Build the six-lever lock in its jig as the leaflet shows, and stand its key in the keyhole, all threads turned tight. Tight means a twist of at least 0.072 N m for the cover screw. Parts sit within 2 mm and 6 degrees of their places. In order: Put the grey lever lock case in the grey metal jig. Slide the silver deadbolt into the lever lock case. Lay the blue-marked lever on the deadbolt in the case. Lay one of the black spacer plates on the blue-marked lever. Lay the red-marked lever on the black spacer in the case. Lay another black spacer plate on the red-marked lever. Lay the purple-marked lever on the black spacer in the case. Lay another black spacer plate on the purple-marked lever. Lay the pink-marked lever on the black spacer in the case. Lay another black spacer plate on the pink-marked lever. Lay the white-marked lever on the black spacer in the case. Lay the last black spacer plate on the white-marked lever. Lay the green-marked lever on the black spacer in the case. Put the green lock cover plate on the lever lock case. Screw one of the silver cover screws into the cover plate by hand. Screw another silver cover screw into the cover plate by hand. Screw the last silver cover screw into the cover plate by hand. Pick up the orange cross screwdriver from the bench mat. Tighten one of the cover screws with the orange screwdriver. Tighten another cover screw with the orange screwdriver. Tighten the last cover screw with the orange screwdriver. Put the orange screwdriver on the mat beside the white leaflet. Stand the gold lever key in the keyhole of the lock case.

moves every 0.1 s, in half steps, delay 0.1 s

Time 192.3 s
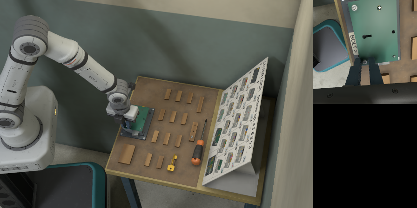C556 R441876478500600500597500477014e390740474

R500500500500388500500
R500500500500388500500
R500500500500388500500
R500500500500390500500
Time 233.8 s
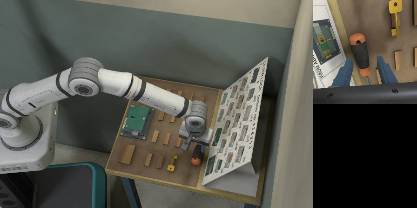C556 R508873450499600500406500534045e425773461

R508500493500482500500
hold
hold
R499498502
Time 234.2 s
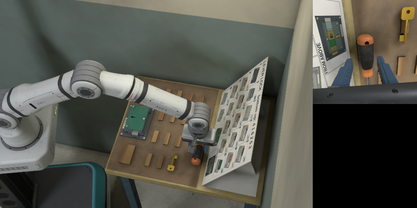C556 R509874449500600500403500523045e426775460

hold
hold
R499512502
R499524502
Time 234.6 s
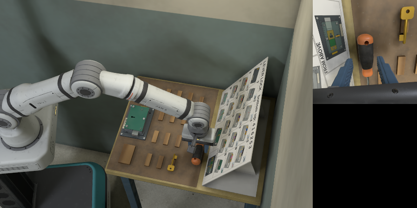C556 R509874449500600500403500524045e426775460

R499538502500502500500
R496542502500504500500
R496536502
R499522502
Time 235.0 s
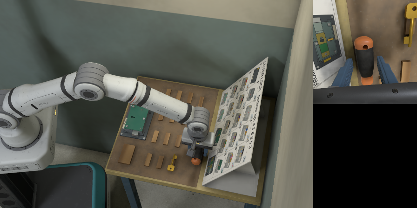C556 R509882450499600500403499525045e428778460

R500510500
R500506500
hold
hold
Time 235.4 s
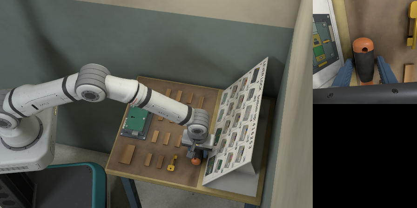C556 R509884450499600500403500525045e429780460

R500498500500502500460
R500498500500502500460
R500500500500500500460
R499500502500500500460
